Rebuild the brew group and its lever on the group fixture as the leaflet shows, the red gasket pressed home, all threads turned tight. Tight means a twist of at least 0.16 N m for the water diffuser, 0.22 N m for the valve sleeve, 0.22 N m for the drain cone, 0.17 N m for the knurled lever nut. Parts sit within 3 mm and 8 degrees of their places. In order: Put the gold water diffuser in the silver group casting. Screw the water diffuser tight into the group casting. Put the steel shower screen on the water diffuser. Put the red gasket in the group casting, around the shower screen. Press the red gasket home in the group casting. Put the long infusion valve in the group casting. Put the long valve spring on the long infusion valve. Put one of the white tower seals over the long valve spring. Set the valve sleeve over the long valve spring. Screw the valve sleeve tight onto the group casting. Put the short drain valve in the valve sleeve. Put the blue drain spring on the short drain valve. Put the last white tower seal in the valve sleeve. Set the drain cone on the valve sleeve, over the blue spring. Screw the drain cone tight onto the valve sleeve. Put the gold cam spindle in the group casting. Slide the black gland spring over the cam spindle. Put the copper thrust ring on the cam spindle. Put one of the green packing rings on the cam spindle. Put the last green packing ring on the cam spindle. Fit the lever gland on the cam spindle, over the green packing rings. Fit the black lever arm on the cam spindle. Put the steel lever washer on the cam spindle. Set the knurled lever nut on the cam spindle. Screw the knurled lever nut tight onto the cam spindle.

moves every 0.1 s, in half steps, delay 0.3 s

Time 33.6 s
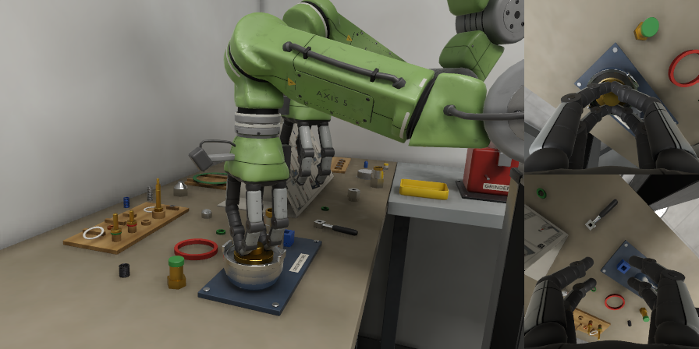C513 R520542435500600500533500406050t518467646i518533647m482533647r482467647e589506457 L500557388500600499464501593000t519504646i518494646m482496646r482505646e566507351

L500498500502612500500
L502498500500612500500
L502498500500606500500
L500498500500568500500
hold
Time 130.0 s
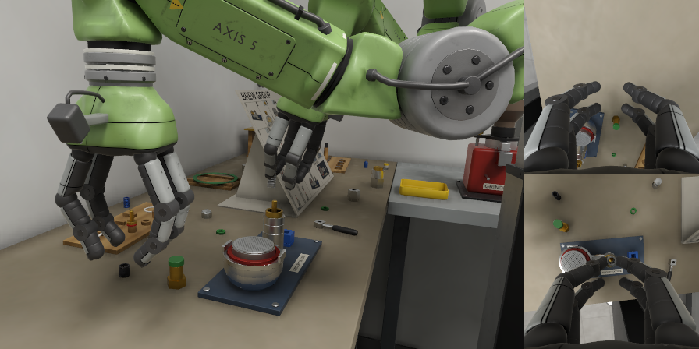C513 R511536406475596516540495591008t518488647i518512647m482519647r482481647e575495452 L470542349500600500402500520032t518524646i518476647m482476646r482524647e543502355

hold
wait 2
R502504501
R503510499
R504514499e500518500 Le500498500
R504514501e500520500 Le500496500
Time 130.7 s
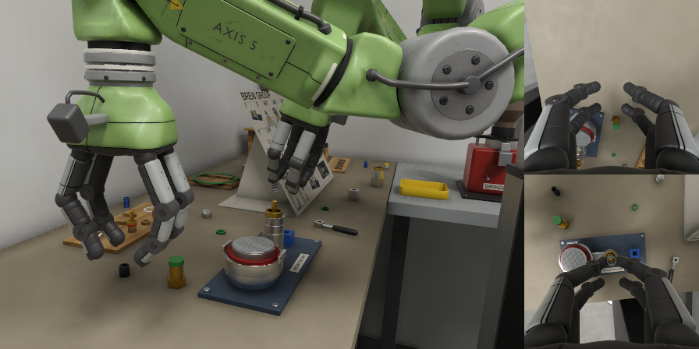C513 R512538405476596516540495591008t518488647i518512647m482519647r482481647e575496452 L470542349500600500402500520032t518524646i518476647m482476646r482524647e543502355

R504514501e500516500 Le500496500
R502512501
R502514501
R502518501
R502524501
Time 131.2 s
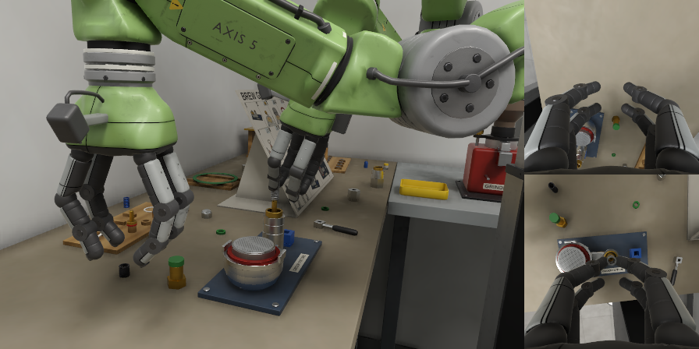C513 R512541405476596516540495591008t518488647i518512647m482519647r482481647e575499452 L470542349500600500402500520032t518524646i518476647m482476646r482524647e543502355

R502524501
R501520503
R502514501
hold
R504502501
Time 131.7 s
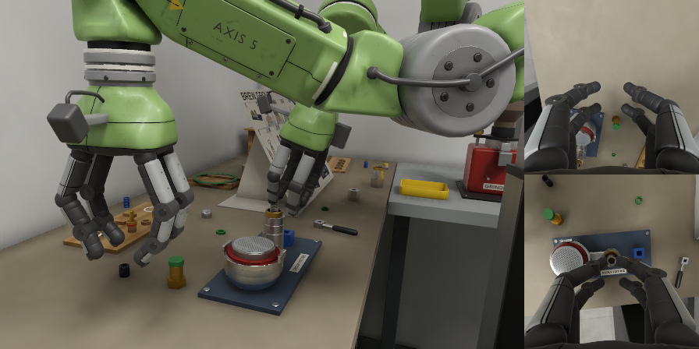C513 R512546405476596516540495591008t518488647i518512647m482519647r482481647e576502453 L470542349500600500402500520032t518524646i518476647m482476646r482524647e543501355

hold
hold
hold
hold
hold
